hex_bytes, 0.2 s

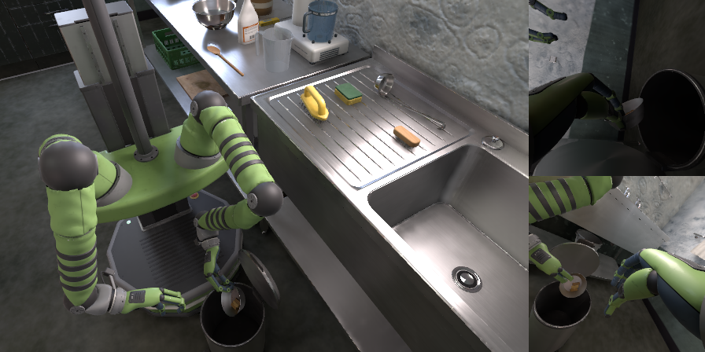R -280 1001 404, 37 93 4, 92 -38 10, 43, tips 15 12 146, 23 70 144, 6 70 144. L -130 1187 568, 62 70 -37, 31 21 93, 1, tips 15 -31 146, 23 -46 144, 6 -50 144. Camera 1654, 0 73 68, 100 0 0

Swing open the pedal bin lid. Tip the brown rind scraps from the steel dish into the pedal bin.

800800800800800800A1E80080080080080080080080080082681A8317D96DC9D2FFF800800800800800800800800800
